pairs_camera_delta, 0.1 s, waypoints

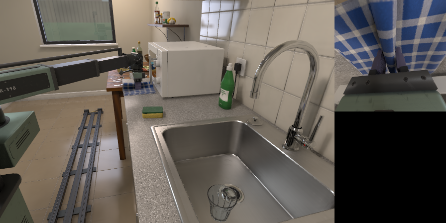R -191 -162 1274, 0 91 42, -23 -41 88, 26. Base. Camera 1314, 0 -91 -42

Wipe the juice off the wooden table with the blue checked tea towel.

position x=+1 y=-1 z=+2 rotation rx=-0.1 ry=-0.1 rz=+0.2 grip=-17 | base forward=+0 left=+0 turn_left=+0.0
